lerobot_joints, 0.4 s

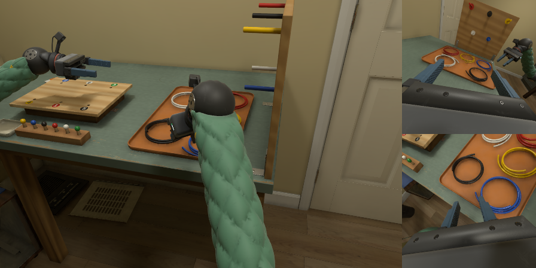R joints 67 1 -56 93 -104 79 -15, 694 343 897, -6 70 -71, 100 9 0, 44. L joints -46 59 67 113 -51 45 -42, 547 715 972, 87 -47 -12, -47 -88 9, 110. Torso joints 445. Camera 496 -267 1302, 31 78 -54, 92 -39 -3
{"right_j1.pos": 66.5, "right_j2.pos": 1.0, "right_j3.pos": -55.7, "right_j4.pos": 93.4, "right_j5.pos": -103.6, "right_j6.pos": 79.1, "right_j7.pos": -15.1, "right_grip.pos": 40, "left_j1.pos": -45.6, "left_j2.pos": 59.3, "left_j3.pos": 67.4, "left_j4.pos": 113.3, "left_j5.pos": -51.2, "left_j6.pos": 45.0, "left_j7.pos": -42.1, "left_grip.pos": 100, "t1.pos": 445.4}

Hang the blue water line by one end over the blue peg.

{"right_j1.pos": 68.0, "right_j2.pos": -4.5, "right_j3.pos": -59.6, "right_j4.pos": 83.8, "right_j5.pos": -104.1, "right_j6.pos": 79.6, "right_j7.pos": -21.0, "right_grip.pos": 40, "left_j1.pos": -45.7, "left_j2.pos": 59.2, "left_j3.pos": 67.4, "left_j4.pos": 113.4, "left_j5.pos": -51.3, "left_j6.pos": 44.9, "left_j7.pos": -42.1, "left_grip.pos": 100, "t1.pos": 446.9}
